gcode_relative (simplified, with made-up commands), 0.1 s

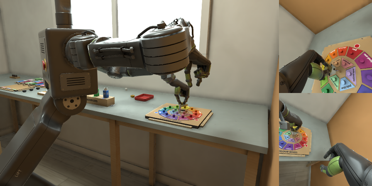R 427 -310 221, 1 0 -100, 100 0 1, 13, tips 15 27 124, 15 67 125, 7 44 74, -10 40 66, -22 39 60. L 584 -69 63, 10 6 -99, -92 40 -7, 0, tips 15 -37 124, 16 -59 125, 7 -45 63, -10 -43 57, -22 -42 51. Base. Camera -150 -888 372, 48 84 -23, 87 -50 0

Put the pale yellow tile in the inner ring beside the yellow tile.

T1 G91 G1 X0.0 Y0.0 Z0.0 A0.0 B0.0 C0.0 S12.8
T2 G91 G1 X-0.2 Y-0.1 Z-2.8 A0.0 B0.0 C0.0 S0.0
T2 M100 (thumb) 0.0 1.6 0.6
T2 M100 (index) -0.5 -1.5 0.5
T2 M100 (middle) 0.1 -0.2 2.0
T2 M100 (ring) 0.4 0.5 1.0
